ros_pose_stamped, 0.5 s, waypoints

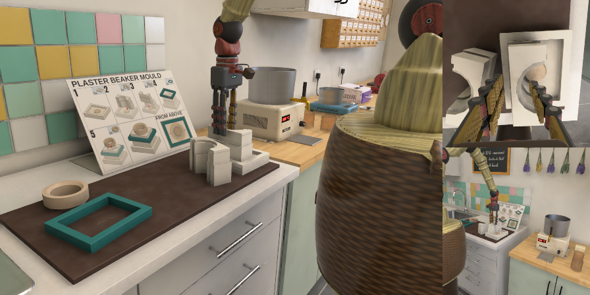R 526 -136 138, -1 0 -100, -19 -98 0, 41. Camera 62 736 403, 46 -83 -32, -87 -49 2
pose: {position: {x: 0.5256, y: -0.1361, z: 0.1381}, orientation: {x: 0.996, y: -0.095, z: -0.003, w: 0.000}}
gripper: {position: 0.0414}

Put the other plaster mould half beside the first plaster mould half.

pose: {position: {x: 0.5214, y: -0.0744, z: 0.1765}, orientation: {x: 0.978, y: -0.208, z: -0.001, w: 0.001}}
